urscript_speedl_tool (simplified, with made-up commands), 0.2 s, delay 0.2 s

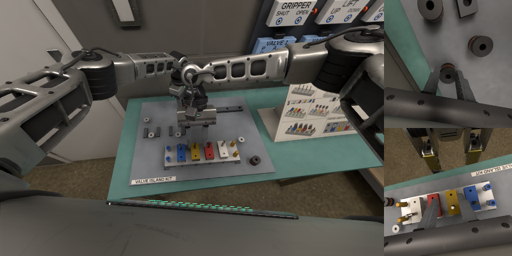R 17 382 187, 5 86 -52, -100 0 -9, 39. L -53 476 465, 0 100 0, -42 0 -91, 31. Base. Head 4 57. Camera 1330, 0 84 54, 100 0 0

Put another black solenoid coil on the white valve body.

right: speedl(in_tool([0.050, -0.212, 0.037, 0.25, -0.45, -0.45]), a=5)
right: rq_move(144)
left: speedl(in_tool([0.045, 0.052, -0.132, 0.00, 0.00, 0.27]), a=5)
left: rq_move(207)
set_base([0.000, 0.000, 0.00])
set_head([0.00, 0.00])
